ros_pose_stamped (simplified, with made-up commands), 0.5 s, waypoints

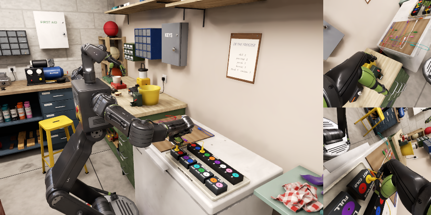R 398 -333 73, 35 9 -93, -22 97 1, 0, tips 17 35 105, 19 53 107, 6 43 72, -10 40 64, -21 39 58. L 298 400 367, -1 0 -100, -87 49 1, 96, tips 15 12 123, 21 -106 124, 4 -106 125, -13 -107 122, -28 -104 102. Base. Camera -200 -1198 686, 46 82 -34, 87 -49 0
right_pose: {position: {x: 0.3980, y: -0.3333, z: 0.0729}, orientation: {x: -0.110, y: 0.977, z: 0.024, w: 0.184}}
right_gripper: {position: 0.0000}
right_thumb: {thumb_x: 0.0167, thumb_y: 0.0352, thumb_z: 0.1053}
right_index: {index_x: 0.0193, index_y: 0.0531, index_z: 0.1065}
right_middle: {middle_x: 0.0061, middle_y: 0.0435, middle_z: 0.0718}
right_ring: {ring_x: -0.0098, ring_y: 0.0400, ring_z: 0.0637}
right_little: {little_x: -0.0210, little_y: 0.0390, little_z: 0.0576}
left_pose: {position: {x: 0.2982, y: 0.4004, z: 0.3673}, orientation: {x: 0.503, y: -0.864, z: -0.002, w: 0.003}}
left_gripper: {position: 0.0960}
left_thumb: {thumb_x: 0.0151, thumb_y: 0.0120, thumb_z: 0.1231}
left_index: {index_x: 0.0211, index_y: -0.1057, index_z: 0.1242}
left_middle: {middle_x: 0.0040, middle_y: -0.1062, middle_z: 0.1253}
left_ring: {ring_x: -0.0125, ring_y: -0.1069, ring_z: 0.1215}
left_little: {little_x: -0.0281, little_y: -0.1044, little_z: 0.1022}
base: {forward: 0.0000, left: 0.0000, turn_left: 0.000}

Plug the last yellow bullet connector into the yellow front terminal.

right_pose: {position: {x: 0.3944, y: -0.3338, z: 0.0500}, orientation: {x: -0.116, y: 0.979, z: 0.018, w: 0.169}}
right_thumb: {thumb_x: 0.0190, thumb_y: 0.0509, thumb_z: 0.0969}
right_index: {index_x: 0.0215, index_y: 0.0396, index_z: 0.0979}
right_middle: {middle_x: 0.0062, middle_y: 0.0438, middle_z: 0.0662}
right_ring: {ring_x: -0.0097, ring_y: 0.0398, ring_z: 0.0582}
right_little: {little_x: -0.0206, little_y: 0.0390, little_z: 0.0532}
left_pose: {position: {x: 0.2979, y: 0.4003, z: 0.3673}, orientation: {x: 0.503, y: -0.864, z: -0.003, w: 0.004}}
